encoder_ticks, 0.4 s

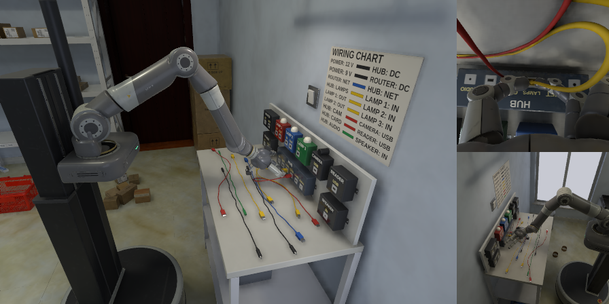R joints -22 56 -8 100 17 -33 -78, 804 165 44, 80 9 -60, -13 99 -1, 9, tips 0 -19 158, 30 126 156, 0 13 160, -30 127 155. Torso joints 780. Camera 506 -860 671, 4 89 -45, 100 -4 -1
1803,2687,1953,3182,2238,1677,1156,9,0,-19,158,30,126,156,0,13,160,-30,127,155,780

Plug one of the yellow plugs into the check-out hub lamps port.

1804,2686,1955,3182,2235,1679,1157,10,0,-21,158,30,127,156,0,15,160,-30,127,154,780
